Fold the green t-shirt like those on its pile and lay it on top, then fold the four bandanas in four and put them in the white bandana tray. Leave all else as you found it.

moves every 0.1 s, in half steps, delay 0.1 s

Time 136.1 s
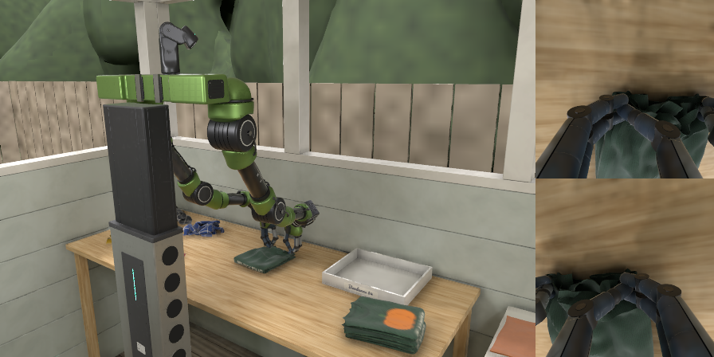C514 R523705724490599508574513434000t500502642i512503645m488503645e498626637 L500705743510599491575487435000t500498642i512496645m488496646e423626702

R506504494 L485502510
R506502492 L485502512
R507502490 L483502511
R507500490 L483500511
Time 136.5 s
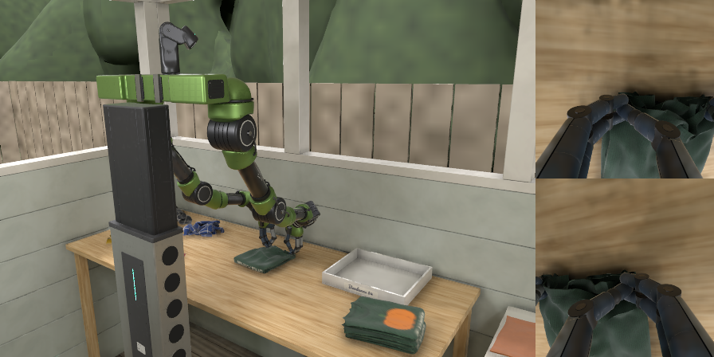C514 R524705723490599509574513434000t500502642i512503645m488503645e498626637 L498706745510599491575487435000t500498642i512496645m488496646e422626702

R509500491 L483500511
R509500491 L485500510
R507502490 L485500510
R506502492
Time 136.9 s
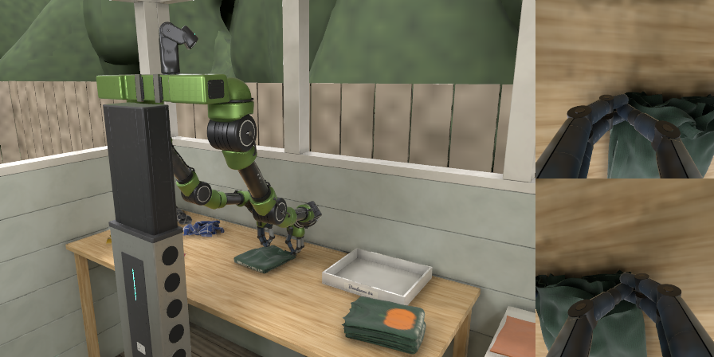C514 R525705722490599509574513434000t500502642i512503645m488503645e499626637 L496706747510599491575487435000t500498642i512496645m488496646e421626703

hold
hold
hold
L498502499
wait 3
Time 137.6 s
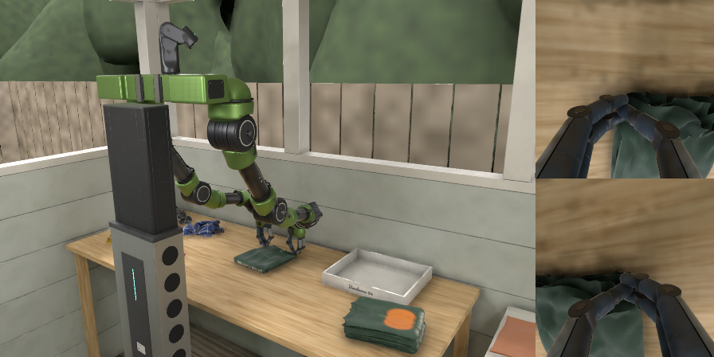C514 R526706721490599509574513434000t500502642i512503645m488503645e499626636 L495706748510599491575487435000t500498642i512496645m488496646e421626703

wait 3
R497480496
R497462496
R496450495
R495450493t500515491
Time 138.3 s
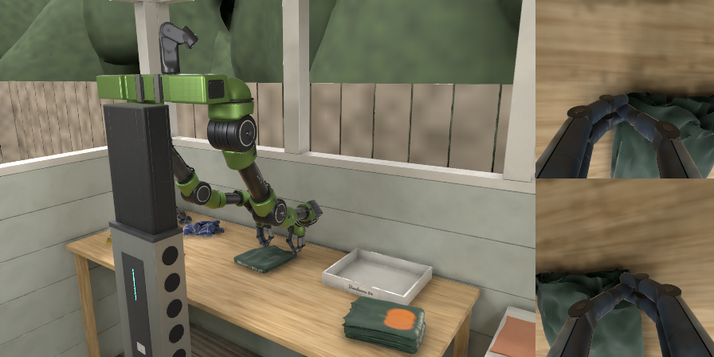C514 R526702721490599509574513434000t500502642i512503645m488503645e499627635 L495706748510599491575487435000t500498642i512496645m488496646e421626703

R493460492
R487470491
R476482490
R464486492
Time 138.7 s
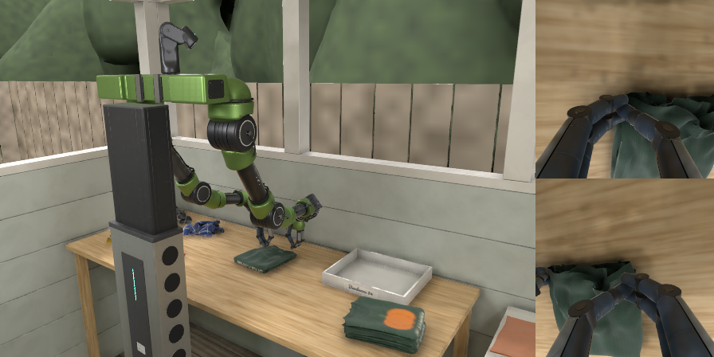C514 R525696720490599509574513434000t500502642i512503645m488503645e497629633 L495706748510599491575487435000t500498642i512496645m488496646e421626703

R450492492
R441494491t500510495i500490495m500490495
R438496492t500503498i500495498m500495498
R443502492t500497501i500500501m500500501
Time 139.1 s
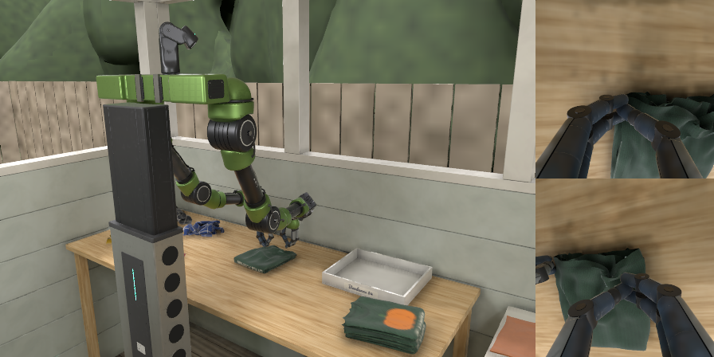C514 R516695718490599508574513434000t500501642i512503645m488503645e491632628 L495706748510599491575487435000t500498642i512496645m488496646e421626703

R450518492t500496502i500501501m500501501
R458536494t500497501i500501500m500501500
R469544495
R481544497i500501500
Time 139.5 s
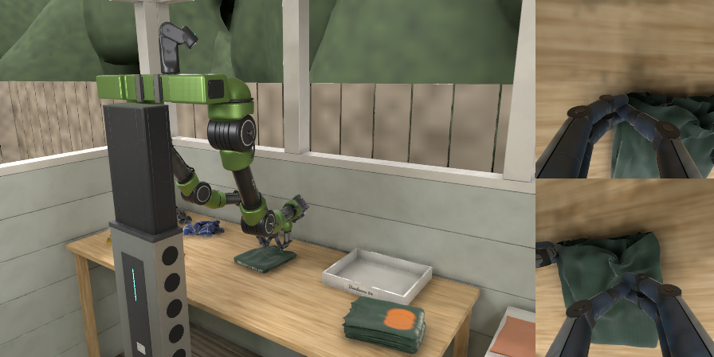C514 R510697717490599508574513434000t500498643i512505646m488504646e489634626 L495706748510599491575487435000t500498642i512496645m488496646e421626703

R502534505t500498501m500501500
R523526512
R543516521t500506497i500494497m500494497
R556512523t500514492i500488494m500488494
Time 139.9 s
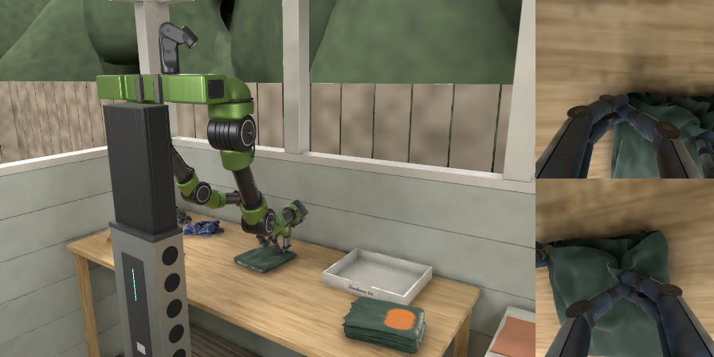C514 R511703719490599508574513434000t500499643i512504646m488504646e490632629 L495706748510599491575487435000t500498642i512496645m488496646e421626703

R559508525t500517490i500485492m500485492
R560508523m500485492
R557506521
R555506520i500486493m500486493
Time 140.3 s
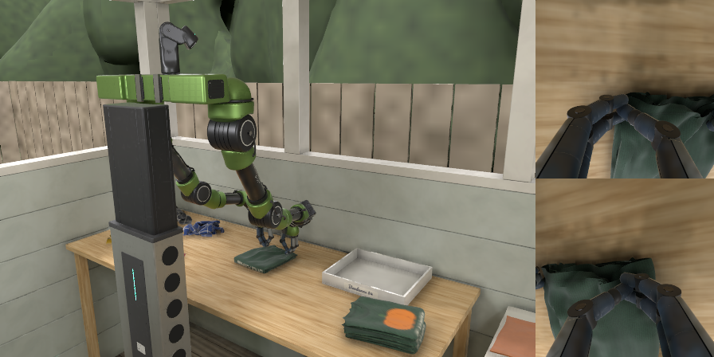C514 R521704723490599508574513434000t500502641i512503645m488503645e497627636 L495706748510599491575487435000t500498642i512496645m488496646e421626703

R551504516t500515492
R546502511m500486493
R538496504500500500500
R530490498
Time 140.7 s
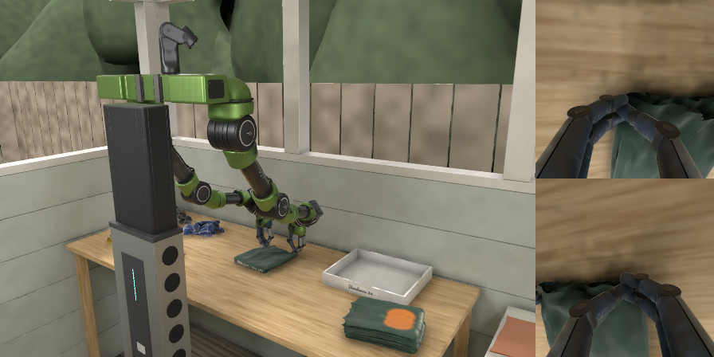C514 R528705725490599508574513434000t500502642i512503645m488503645e501623641 L495706748510599491575487435000t500498642i512496645m488496646e421626703

R525476495t500514491
R520466492
R517452493
R514448491
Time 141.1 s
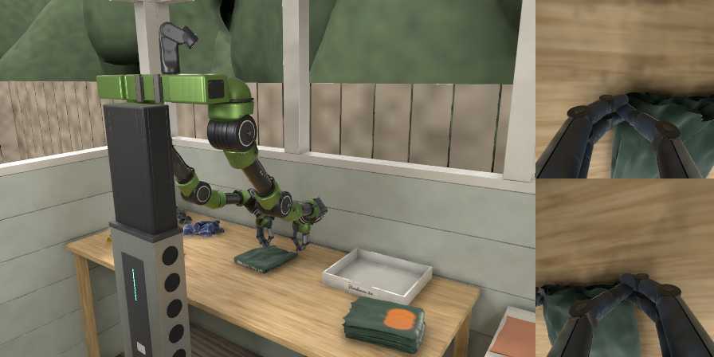C514 R532701725489599509574514434000t500503642i512503645m488503645e504621641 L495706748510599491575487435000t500498642i512496645m488496646e421626703

R510458494
hold
Rt500507496i500491496m500491496
Rt500501499i500496498m500496498
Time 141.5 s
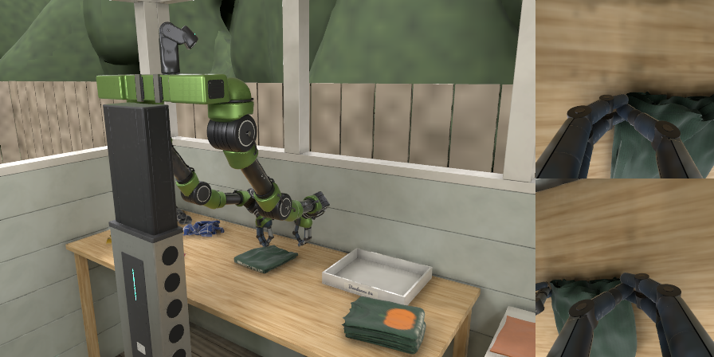C514 R534695724489599509574514434000t500503642i512503645m488503645e504623639 L495706748510599491575487435000t500498642i512496645m488496646e421626703

R498500499t500496501i500501500m500501500
Rt500495502i500502501m500501501
Rt500496501i500501500m500501500
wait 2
Rt500497501i500501500m500501500
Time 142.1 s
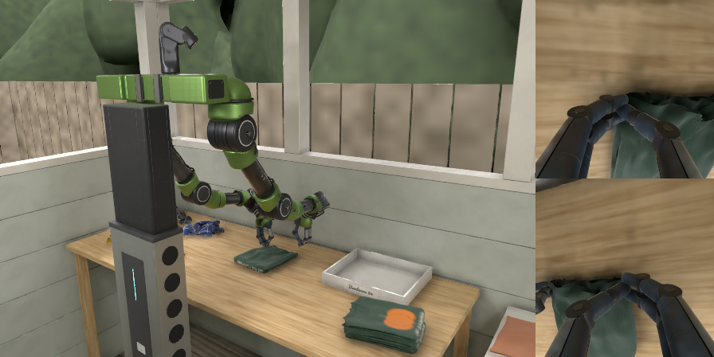C514 R534695724489599508574514434000t500498642i512505646m488505646e504623639 L495706748510599491575487435000t500498642i512496645m488496646e421626703

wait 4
Rt500497501
Ri500502500
Ri500502501m500502501
hold
hold
Rt500497501
Rt500497501i500501500
hold
hold
Rt500501500i500498499m500499499
Rt500509495i500491496m500492496
Rt500517490i500485492m500486492
Rt500513492i500488494m500489494
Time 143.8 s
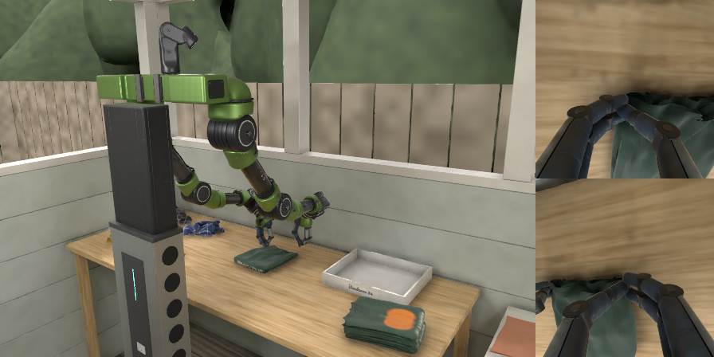C514 R534695724489599508574514434000t500497642i512505646m488505646e504623639 L495706748510599491575487435000t500498642i512496645m488496646e421626703

Rt500505498i500494498m500495498
Rt500498502i500500501m500500501
Rt500495503i500502501m500503502
Rm500502501 L498500499
R498494499e500492500 L498494499e501492503
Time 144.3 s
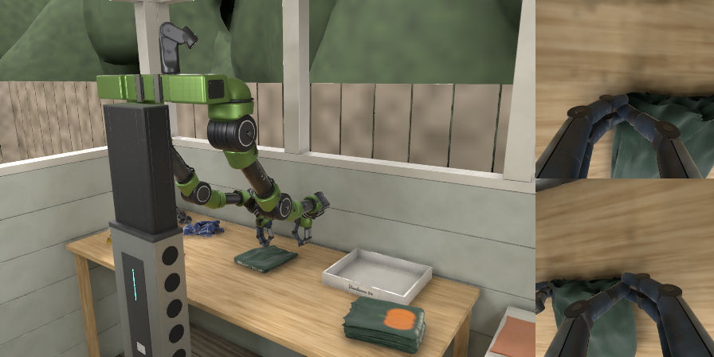C514 R534695724489599508574514434000t500497643i512505646m488505646e504623639 L495706748510599491575487435000t500498642i512496645m488496646e421626703

R498480499e500480500 L498480499e501478503
R498462499t500499500e500462500 L498462499e501460503
R498444499t500502499i500498499m500498499e500450500 L498444499e500448500
R498430499t500511495i500491496m500490496e499444497 L498430499e498444499
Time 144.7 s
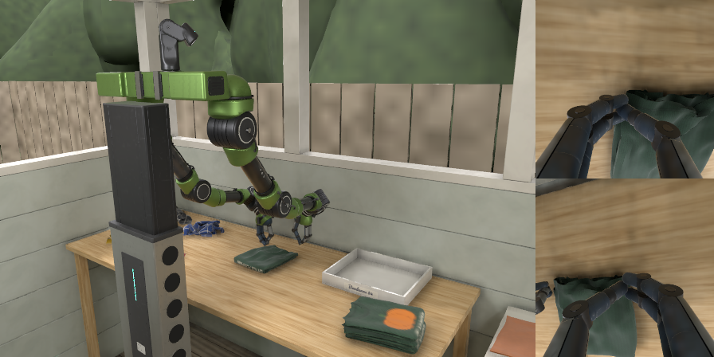C514 R534692724489599508574514434000t500495643i512506646m488506647e504620639 L495702748510599491575487435000t500498642i512496645m488496646e421624703

R499432497t500518490i500485493m500484492e499442497 L498432499e498442499
R499434497t500512493i500489495m500489495e499442497 L498434499t500490493i500511494m500511494e500442500
R499440497t500504498i500495498m500496498e500442500 L498440499t500493495i500508496m500508496e502440501
R498442499t500497501i500501500m500501500e500440500 L498442499t500497498i500505498m500505498e502440501
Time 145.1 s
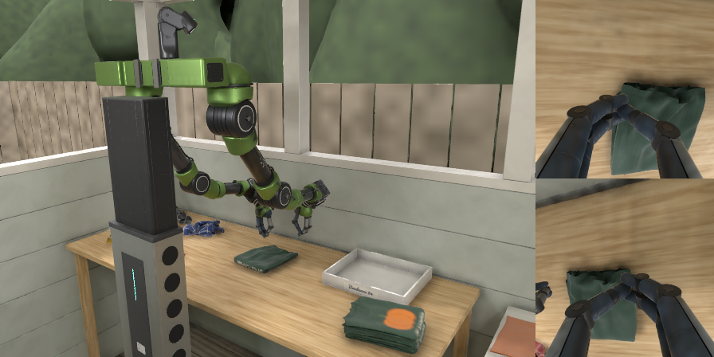C514 R534681724489599509574514434000t500499641i512503645m488503645e503612639 L495692748510599491575487435000t500499642i512496645m488496646e421616703

R498442499t500496502i500502501m500502501e500440500 L498440499t500500499i500501499m500501499e502440501
R498444499e500440500 L498442499t500504501i500498500m500498500e502440501
R498442499e500440500 L498442499e502440501
R498448499e502440501 L499448497e503438504
